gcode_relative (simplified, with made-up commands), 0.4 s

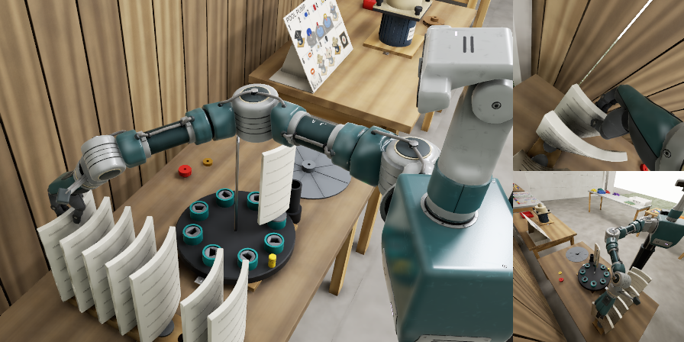R 731 -265 952, 1 0 -100, 92 -39 0, 6, tips 15 36 123, 23 58 125, 6 57 125, -10 41 57, -22 41 51. Base. Camera 337 551 1801, -1 -76 -64, -100 -3 4

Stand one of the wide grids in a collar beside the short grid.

G91 G1 X-0.3 Y-1.4 Z20.6 A0.0 B0.0 C0.0 S0.0
M100 (ring) -0.9 1.1 -1.1
M100 (little) -0.5 1.3 -0.6
